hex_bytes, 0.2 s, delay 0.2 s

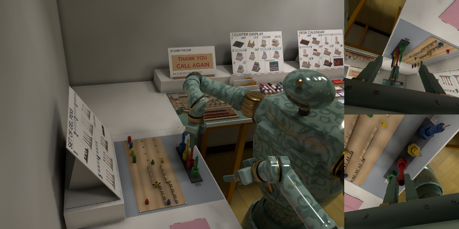R 130 763 994, 0 100 -1, 42 1 91, 14. L 266 704 750, -34 71 62, -88 0 -48, 80. Base. Camera 901, 3 53 85, 100 -5 0

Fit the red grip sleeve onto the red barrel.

8047FC811800800800E7F80080080080080080045D800800800
